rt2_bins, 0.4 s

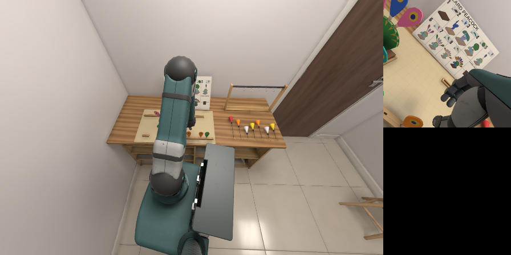R 82 -459 932, -8 -2 -100, 13 -99 1, 29, tips 15 25 124, 21 69 126, 4 68 125. Base. Head -78 54. Camera -43 102 1718, 12 -57 -81, -98 -21 0

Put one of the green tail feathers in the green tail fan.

0 128 128 128 128 128 128 177 128 128 128 128 128 128 128 128 128 74 127 133 128 128
